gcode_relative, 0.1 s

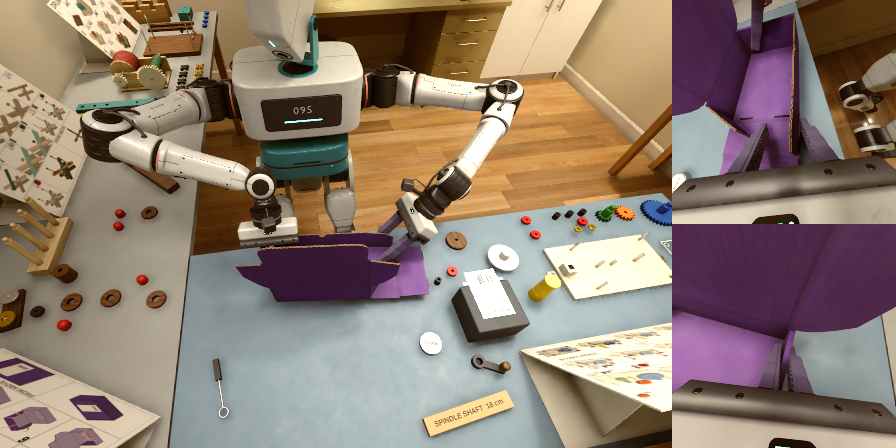R 511 -113 37, 51 -1 -86, -2 -100 0, 12. L 454 150 35, 14 -64 -76, -99 -2 -17, 59. Base. Camera 879 -29 771, -58 10 -81, 15 99 1

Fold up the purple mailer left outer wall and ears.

T1 G91 G1 X0.0 Y0.0 Z0.0 A0.0 B0.0 C0.0 S0.1
T2 G91 G1 X0.5 Y-10.2 Z-0.6 A-0.1 B-0.1 C0.2 S90.8
